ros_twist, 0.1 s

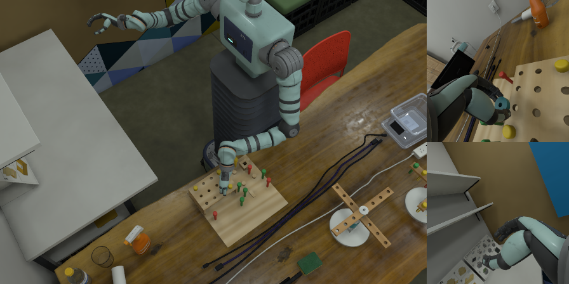R 526 -429 579, 97 -4 -23, 0 -99 15, 42, tips 13 12 104, 18 67 105, 3 67 105. L 418 348 131, 0 0 -100, -66 -75 0, 24, tips 13 -21 104, 18 -57 105, 4 -59 105. Base. Camera 849 930 1809, -28 -41 -87, -80 60 -3

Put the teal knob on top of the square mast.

right_twist: {linear: {x: -0.005, y: 0.003, z: 0.003}, angular: {x: 0.00, y: 0.00, z: 0.00}}
right_gripper: {position: 0.042}
right_thumb: {thumb_x: 0.000, thumb_y: 0.000, thumb_z: 0.000}
right_index: {index_x: 0.000, index_y: 0.000, index_z: 0.000}
right_middle: {middle_x: 0.000, middle_y: 0.000, middle_z: 0.000}
left_twist: {linear: {x: -0.171, y: 0.216, z: 0.077}, angular: {x: -0.01, y: 0.01, z: 0.62}}
left_gripper: {position: 0.009}
left_thumb: {thumb_x: 0.001, thumb_y: -0.025, thumb_z: -0.008}
left_index: {index_x: 0.006, index_y: 0.019, index_z: -0.001}
left_middle: {middle_x: 0.000, middle_y: 0.000, middle_z: 0.000}
cmd_vel: {linear: {x: 0.000, y: 0.000}, angular: {z: 0.00}}
